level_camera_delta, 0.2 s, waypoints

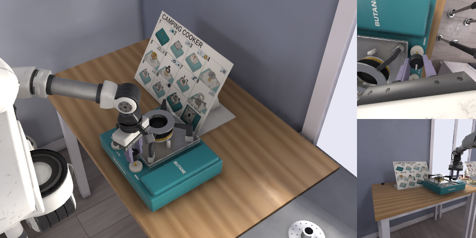R -140 959 838, 0 100 0, -57 0 -82, 33. Base. Camera 1089, 0 70 72, 100 1 0

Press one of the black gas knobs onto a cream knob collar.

R500510500500499500490
